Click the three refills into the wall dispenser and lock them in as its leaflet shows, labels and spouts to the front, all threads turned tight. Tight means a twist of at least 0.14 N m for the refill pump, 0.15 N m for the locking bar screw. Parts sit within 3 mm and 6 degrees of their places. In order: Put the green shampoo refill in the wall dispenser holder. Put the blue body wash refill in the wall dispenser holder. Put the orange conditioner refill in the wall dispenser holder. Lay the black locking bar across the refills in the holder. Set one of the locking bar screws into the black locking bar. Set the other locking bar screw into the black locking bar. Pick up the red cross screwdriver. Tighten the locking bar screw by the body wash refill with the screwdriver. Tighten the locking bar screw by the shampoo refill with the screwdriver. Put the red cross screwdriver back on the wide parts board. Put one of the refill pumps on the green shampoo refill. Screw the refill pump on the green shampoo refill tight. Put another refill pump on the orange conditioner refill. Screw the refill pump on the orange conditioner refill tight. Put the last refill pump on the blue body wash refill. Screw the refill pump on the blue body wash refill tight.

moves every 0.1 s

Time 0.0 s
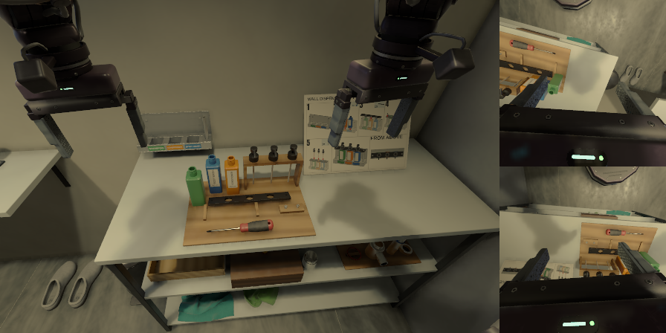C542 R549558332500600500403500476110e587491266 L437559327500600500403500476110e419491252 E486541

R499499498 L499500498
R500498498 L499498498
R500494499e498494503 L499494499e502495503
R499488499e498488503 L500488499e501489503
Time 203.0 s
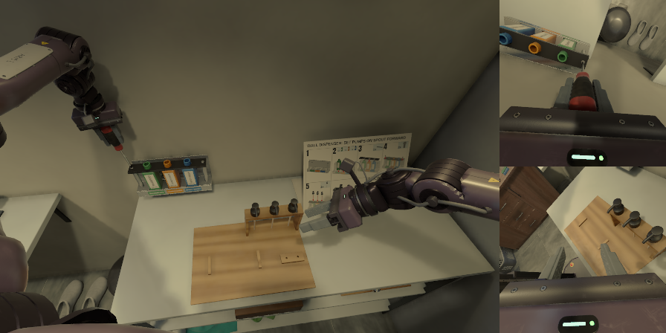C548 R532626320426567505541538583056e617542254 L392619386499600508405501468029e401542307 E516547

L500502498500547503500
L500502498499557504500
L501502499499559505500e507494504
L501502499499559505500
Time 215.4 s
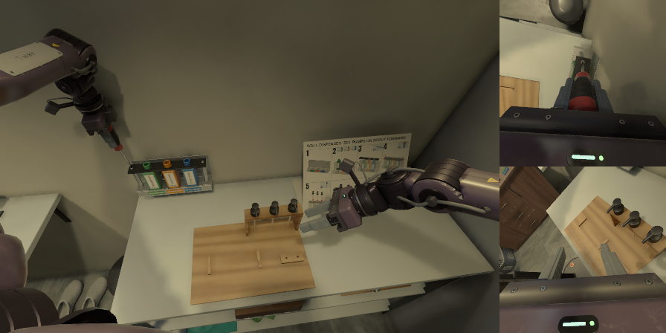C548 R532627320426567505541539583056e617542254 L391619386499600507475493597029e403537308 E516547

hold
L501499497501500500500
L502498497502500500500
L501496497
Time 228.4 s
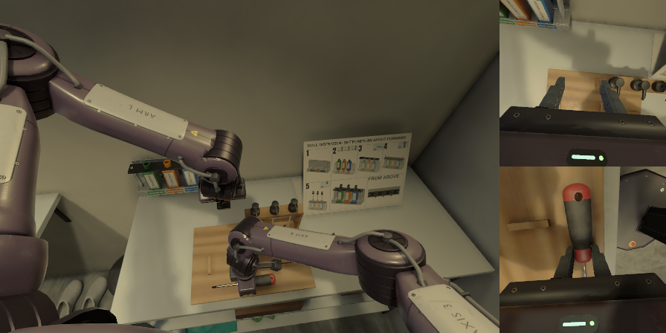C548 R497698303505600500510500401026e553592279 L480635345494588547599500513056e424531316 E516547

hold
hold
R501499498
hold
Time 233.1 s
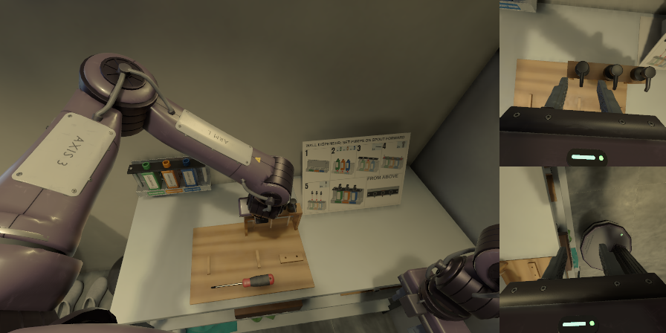C547 R583647273504600501510500401050e627552223 L503650343494588547599501512046e450542322 E516547

L498502500
hold
hold
hold
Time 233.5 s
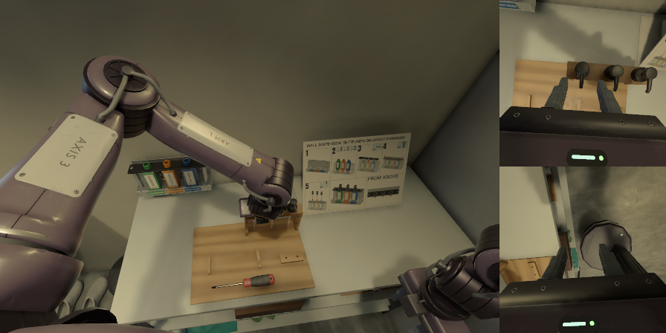C547 R583647273504600501510500401050e627552223 L503650344494588547599501511046e450543322 E516547

L499499499
L497499499
L496499500
hold
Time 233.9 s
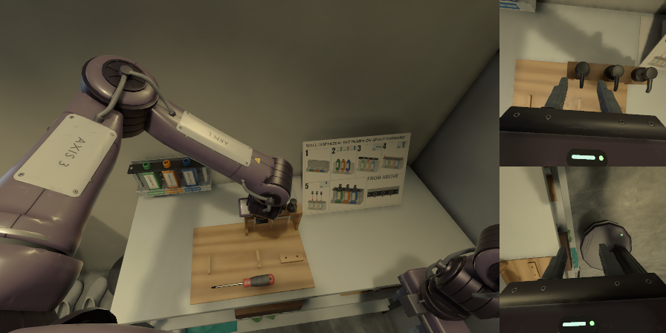C547 R583647273504600501510500401050e627552223 L503650344494588547599501511046e450543322 E516547

hold
hold
L499505501
L498511505500501499500
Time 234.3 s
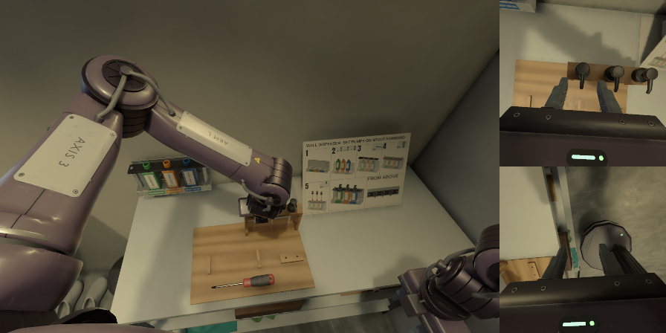C547 R583647273504600501510500401050e627552223 L503651344494588547599501511046e450543322 E516547

L497517508
L497519510e498518502
L498520510e496522500
L498518509e497519502
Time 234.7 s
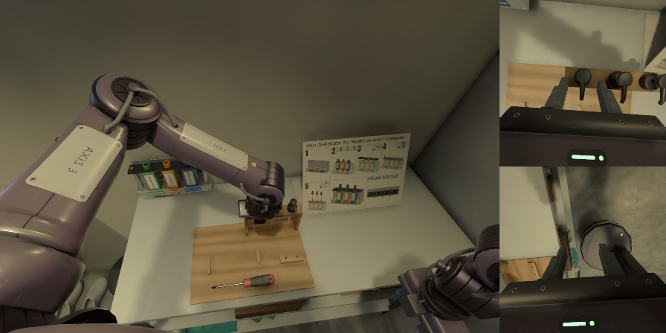C547 R583647273504600501510500401050e627552223 L502660348495588546599500511046e449550323 E516547

L498514507e499514500
L498510505500501500480e498511500
L498507503
L498505501
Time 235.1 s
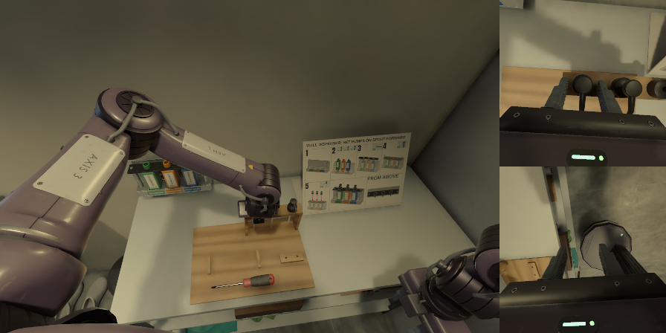C547 R583647273504600501510500401050e627552223 L502665351495588546600500510046e448555323 E516547

L499502500
L499500500
hold
R499499499
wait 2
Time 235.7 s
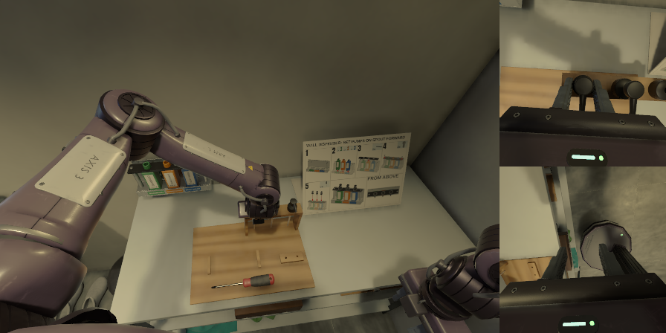C547 R583647273504600501510500401050e627552223 L502666352495588546600500510031e448555323 E516547

L499488499
L499476499
L499466499
L498459499
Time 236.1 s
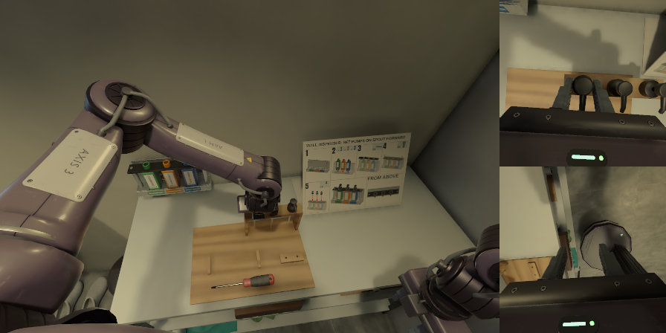C547 R583647273504600501510500401050e627552223 L502657351496588547600500510031e445550323 E516547

L498454499
L497453500e491473497
L489455503e483472495
L478458508
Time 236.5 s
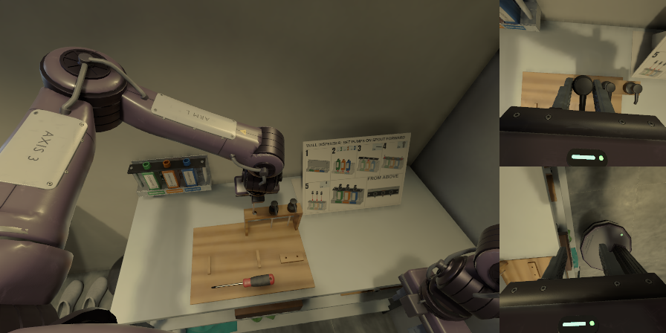C547 R583647273504600501510500401050e627552223 L500636352496588547600500510031e439538321 E516547

L463467514
L451476519
L445483520
L445485521500501500500e450497479
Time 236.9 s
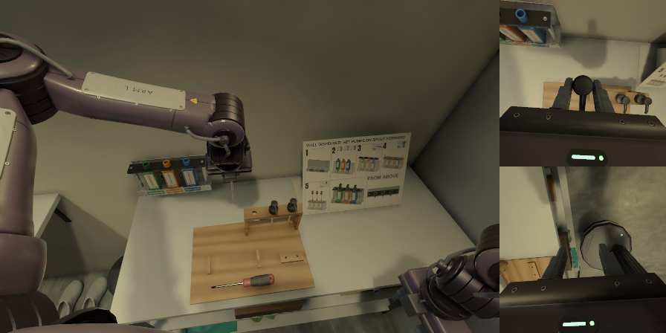C547 R583647273504600501510500401050e627552223 L481624360496588546600500510031e418533315 E516547

L446485521e453499476
L446485521501501500500e456503474
L445487521501501500500e460506473
L446488521500501500500e465512474
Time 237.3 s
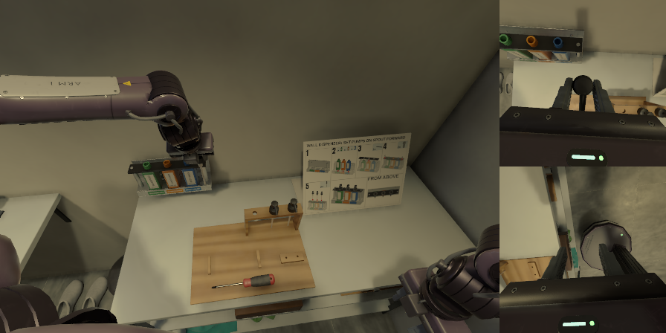C547 R584647273504600501510500401050e627552223 L457619370497588547600499508031e397534303 E516547

L445488521500501500500e471515476
L444490521500501500500
L445490521500501501500
L446491521500501501500
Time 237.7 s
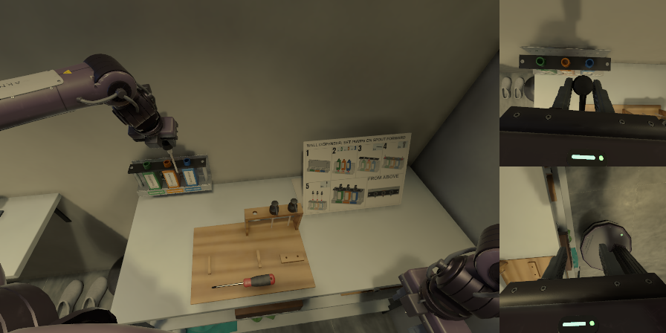C547 R584647273504600501510500401050e628552223 L433614380498589546600500506031e386540293 E516547

L448492520501501500500
L451494518501501500500
L458497515
L467500512
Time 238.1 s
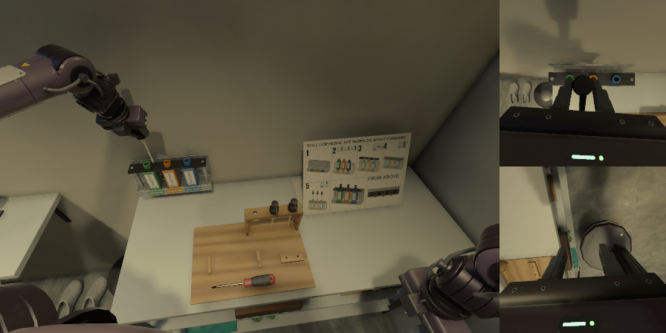C547 R584647273505600501510500401050e628552223 L411612389499588547600499505031e383543289 E516547

L478503508
L488505504
L496503501
hold
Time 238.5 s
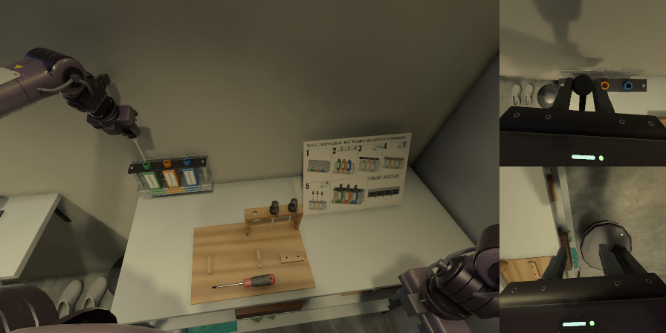C547 R584647273505600501510500401050e628552223 L405614392498588547600499505031e383543289 E516547

hold
hold
L500499498
L501499498
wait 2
L502506497500502501500
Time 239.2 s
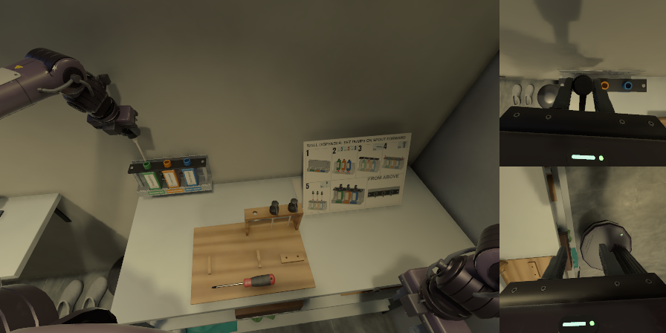C547 R584647273505600501510500401050e628552223 L405614392498588547600500505031e383543289 E516547

L502515496500503502500
L501524497
L500529498
L500530498
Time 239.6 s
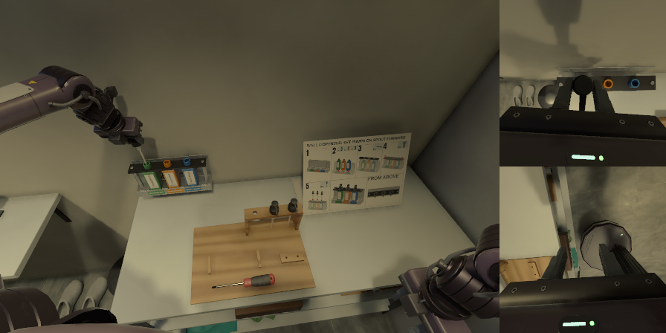C547 R584647273505600501510500401050e628552223 L405624391498588547600501502031e383545290 E516547

L500531498
L501530498
L501528498
L501523499
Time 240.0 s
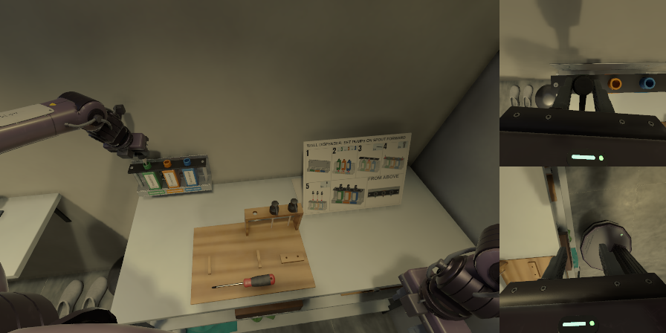C547 R584647273505600501510500401050e628552223 L405638391498588547600501502031e385548292 E516547

L500518499
L500513498
L501508498
L501503498
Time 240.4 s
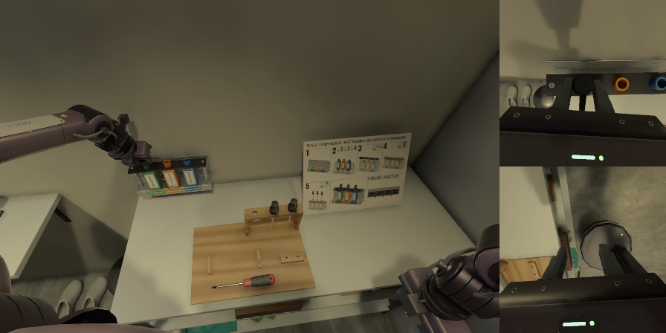C547 R584647273505600501510500401050e628552223 L405645391498588547600501502031e386550294 E516547

L500500498
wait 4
L501498499
hold
hold
hold
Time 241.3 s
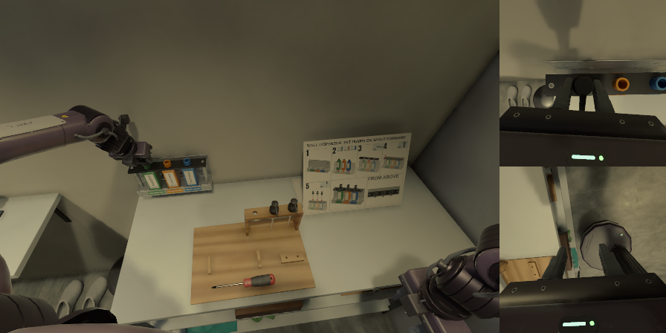C547 R584647273505600501510500401050e628552223 L405645391498588547600501502031e386550294 E516547

L500500499500498499500
L499503499500497498500
L499504499501498499500
L500504499501499500500
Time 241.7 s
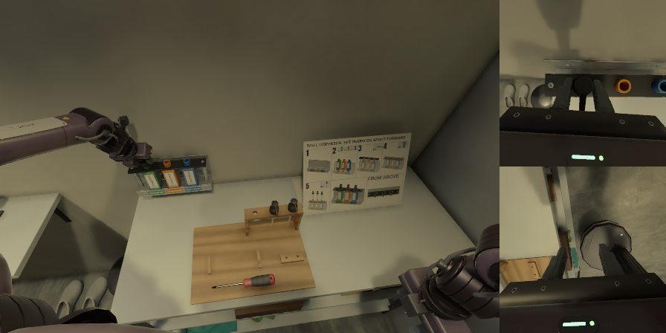C547 R584647273505600501510500401050e628552223 L405647392498588547600500505031e386551294 E516547

L501505498
L501504498
L500503499
L500504499
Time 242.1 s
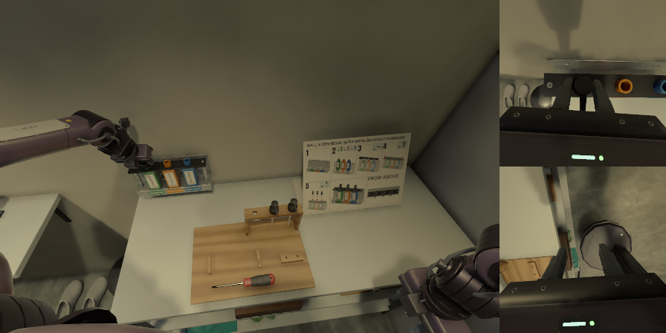C547 R584647274504600501510500401050e628552224 L405648392498588548600500505031e386551295 E516547

hold
hold
L501502499499514500500
L501501499499530500500e497505497
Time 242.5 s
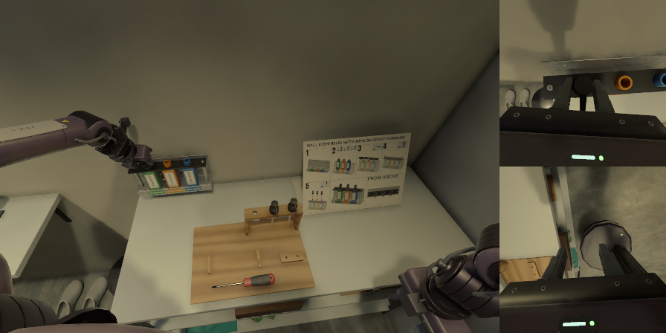C547 R584647274504600501510500401050e628552224 L405648392505588547600500491031e386551295 E516547

L501500499499540500500
L501500499500545500500
L502499499500545501500
L502499499500540501500
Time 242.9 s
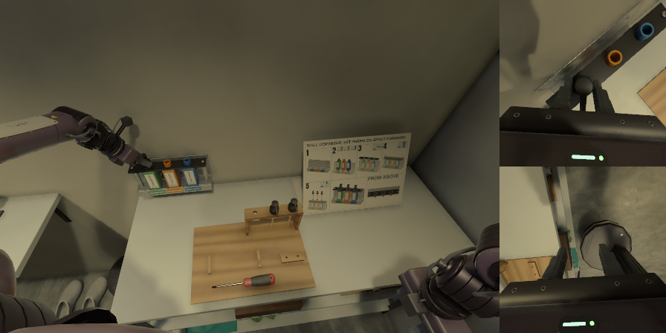C547 R584647274505600501510500401050e628552223 L405648392532588534574499432031e388552297 E516547

L502498499501529500500
L502498499501518500515
L501498499501509500500e509507508
L501498499
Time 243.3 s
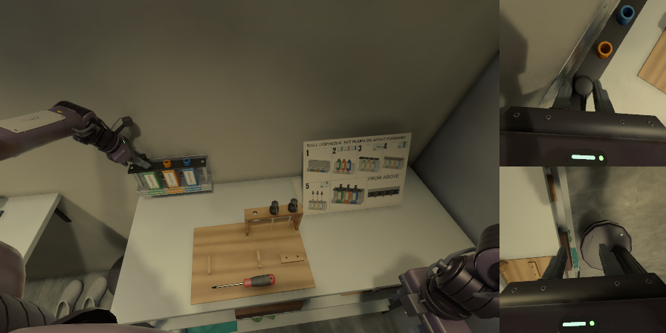C547 R584647273505600501510500401050e628552223 L405648391539588526556499417031e393553302 E516547

hold
hold
hold
L500497498
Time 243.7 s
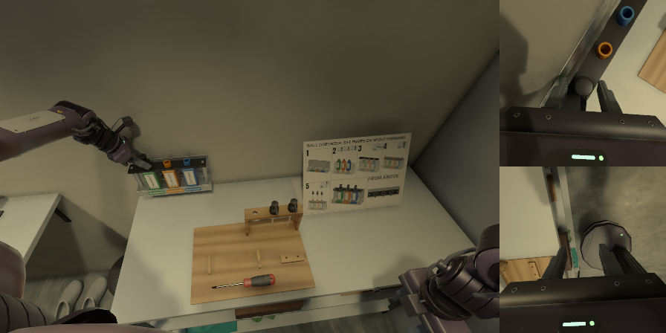C547 R584647273505600501510500401050e628552223 L405648391539588526556500417046e393554302 E516547

L496487495
L491476491500499500500
L489471488500492500500
L491473487500482500500
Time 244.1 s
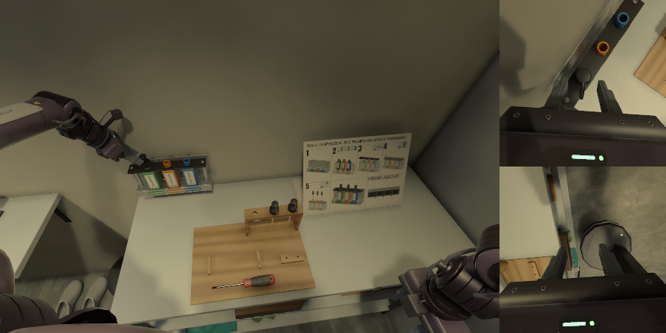C548 R584647273505600501510500401050e628552222 L401638388537588530563500422046e388550296 E516547

L498481487499465500500
L506489489499451500500
L510494493500447501500
L512498497500448501500
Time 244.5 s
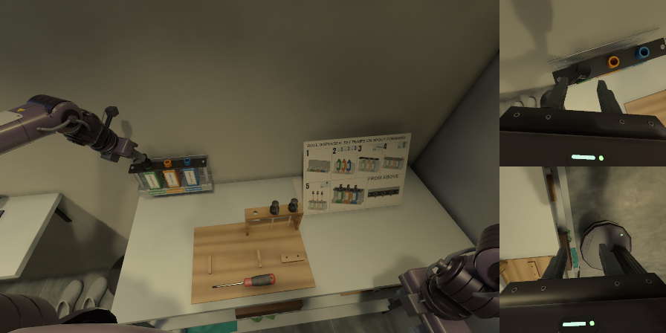C547 R584647274505600501510500401050e628552224 L404634385508589546599500483046e379551284 E516547

L513500500500449500500
L512500502501449500500e523492535
L509500504500447500500e535494547
L507501507500446500500e549498555
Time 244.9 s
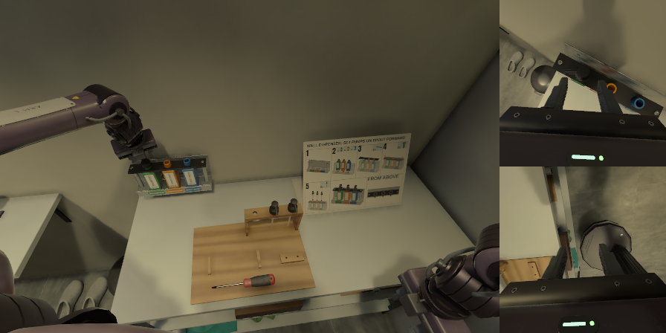C547 R584647274505600501510500401050e628552223 L408635386473589538581499558046e388549296 E516547

L504509507500450501500
L497517508500460501500
L492524506500473500500
L488523504500487500500
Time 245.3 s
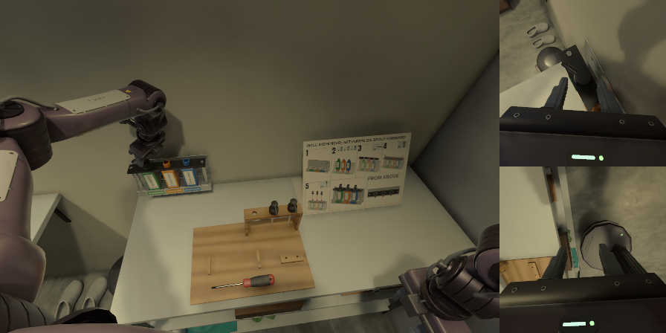C548 R583647273504600501510500401050e627552222 L406643390457588519541500591046e407553312 E516547

L489518502501495500481
L493511500
L497505500
hold
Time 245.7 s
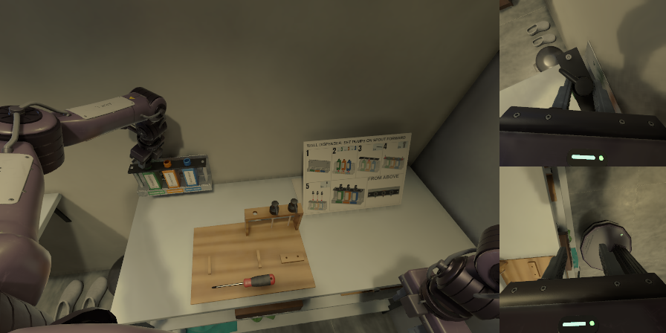C547 R584647273505600501510500401050e628552223 L404647391457588519539500592031e411556314 E516547

hold
hold
hold
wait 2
L500500499499518500500
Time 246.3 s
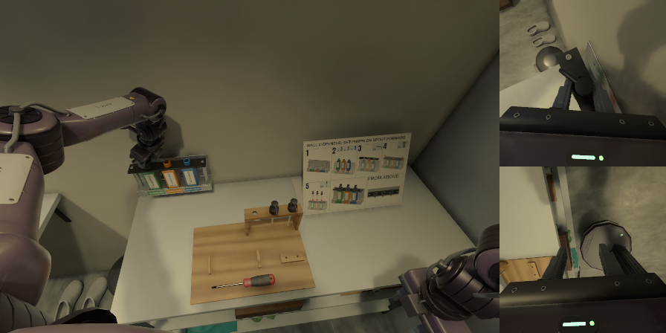C547 R584647273504600501510500401050e628552223 L404647391457588519539500592031e410556314 E516547

L500500500499536500500
L500500500500547499500
L500501500500553499500e460489468
L501501500500556500500
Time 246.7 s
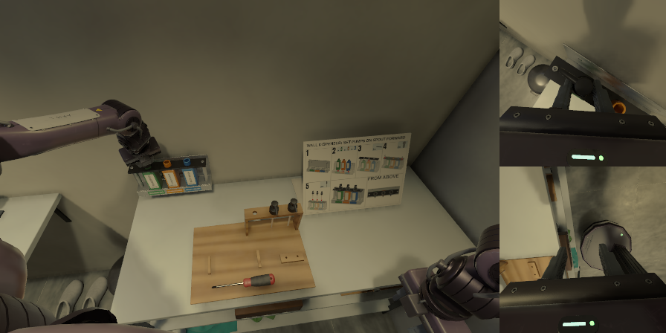C547 R584647273504600501510500401050e628552223 L404648392478588541588499548031e392552302 E516547

L502501499500556500500
L502501499500557500500
L502501498500556501500
L502501498500553501500
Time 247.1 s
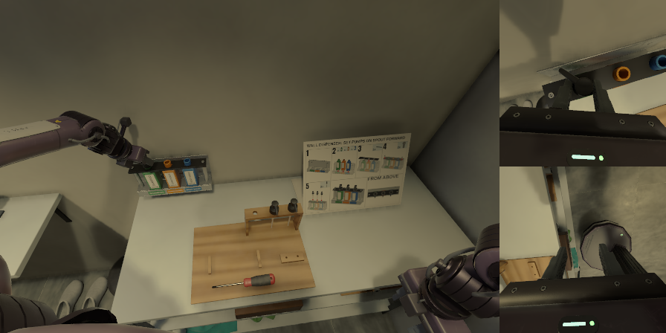C547 R584647274505600501510500401050e628552224 L405648392517588544594499465031e386552294 E516547

L502500498500548501500e517505519
L501500498500534501500
L501500498500520501500
L501500498501510501500
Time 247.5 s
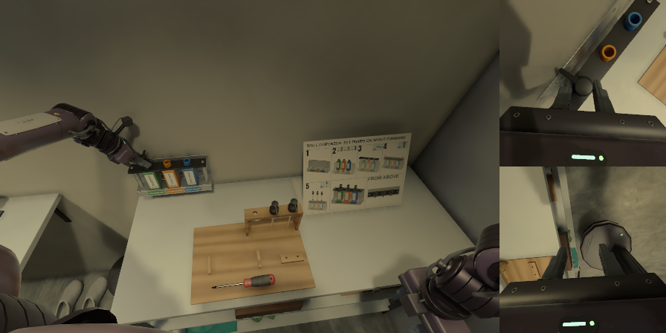C547 R584647273504600501510500401050e628552223 L405648391537588529563499422031e391553300 E516547

L501500498501504501515
hold
L501500498500500500500
hold
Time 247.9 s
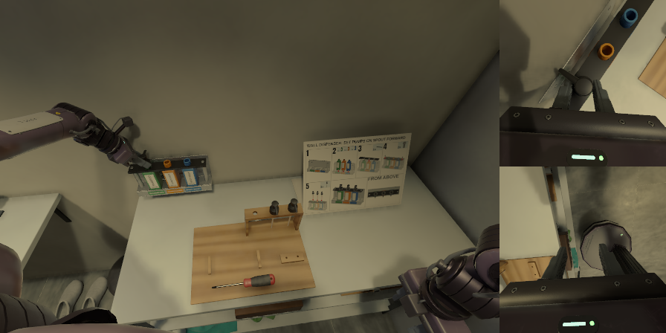C547 R584647273505600501510500401050e628552223 L406648391538588528560500420037e392553301 E516547

hold
hold
L500498499500497500500
L500499499500483500500
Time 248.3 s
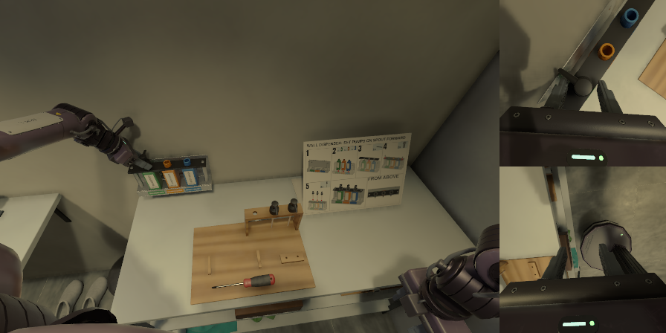C547 R584647273505600501510500401050e628552223 L406648391537588529561500421046e392553300 E516547

L500499499500466500500
L499498499500454500500
L499498499500447500500
L499498499500445501500
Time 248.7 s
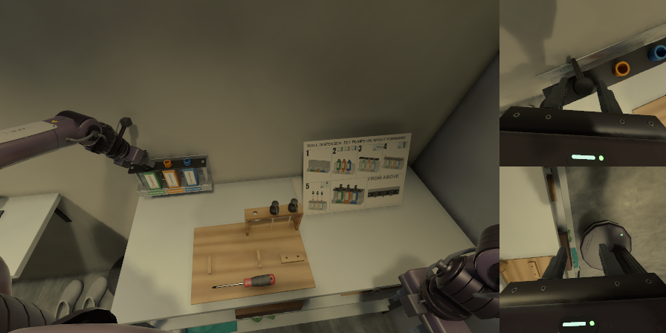C547 R584647273505600501510500401050e628552223 L405648392512588545597499475046e385554293 E516547

L499499500500444501500
L499499500500444500500
L498499499500445500500
L498499498500447501500e545507540
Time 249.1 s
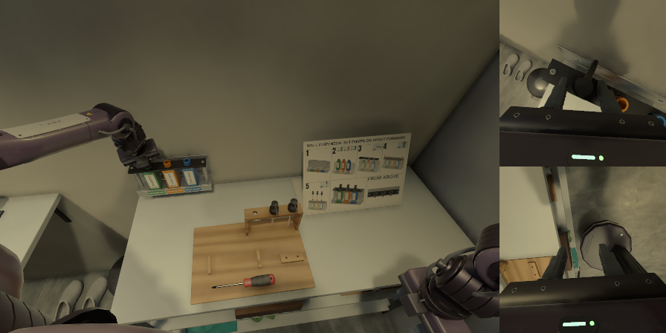C547 R584647274505600501510500401050e628552223 L404648392475589539583499556046e393556302 E516547

L499499497500452501500
L500498497500466501500
L500499496500479500481
L499498497500490500500
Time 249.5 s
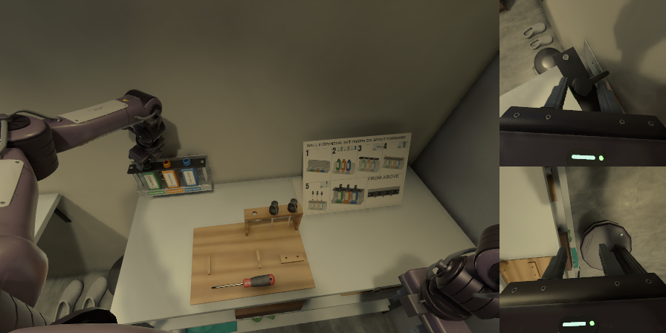C548 R583647273504600501510500401050e627552222 L404648391458588520542499591046e407559312 E516547

L499499498500496500500
hold
L500499499
hold
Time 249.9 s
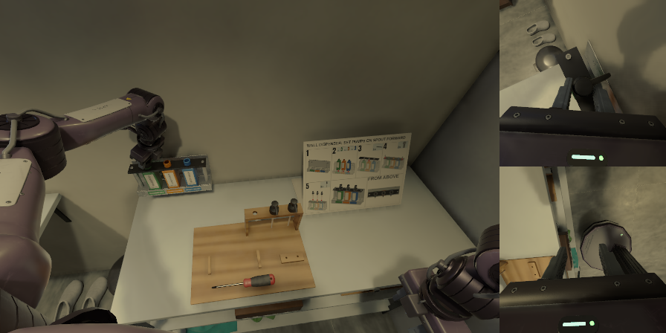C547 R584647273505600501510500401050e628552223 L404648391457588519539499592031e410559313 E516547

hold
hold
hold
L500499499500517501500
L500499500500536501500
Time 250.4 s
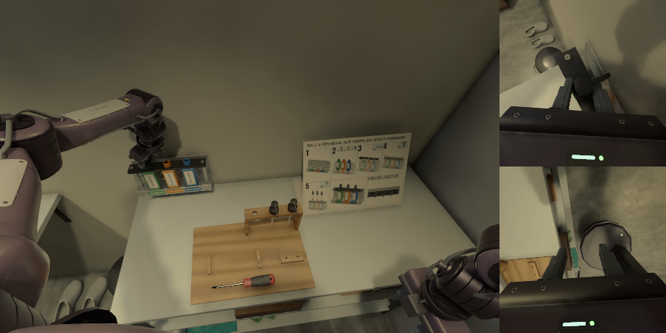C548 R583647273504600501510500401050e627552222 L404648391459588523548500588031e405558311 E516547

L500499500499547500500
L500500500499552500500
L501500500500555500500
L502500499500556500500e478494476
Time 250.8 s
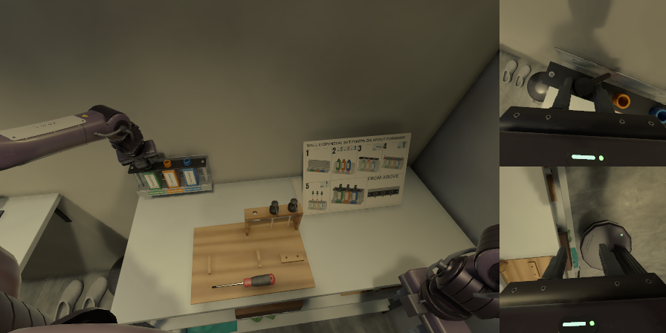C547 R584647274505600501510500401050e628552223 L405648392487588545596500529031e388555297 E516547

L502500499500555500500
L502500499500555500500
L502500498500553501500
L502500498500547501500
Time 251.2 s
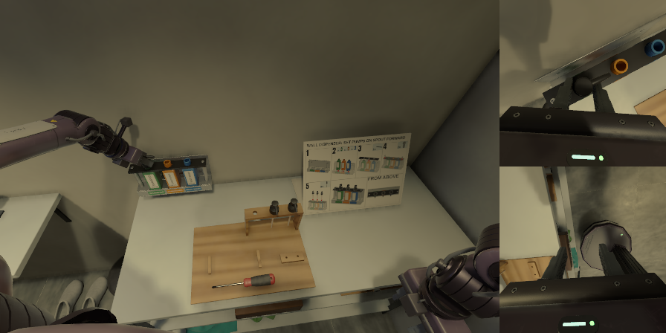C547 R584647274505600501510500401050e628552223 L405648392524588540586500449031e386554295 E516547

L502499498500533500500
L501499498500520500500
L501499499500510500500
L501499499500504501515
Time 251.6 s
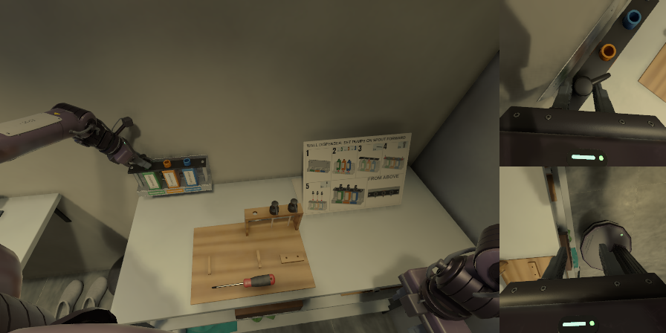C547 R584647273505600501510500401050e628552223 L405648391537588529563499422031e391554300 E516547

hold
L501499499500500500500
hold
hold
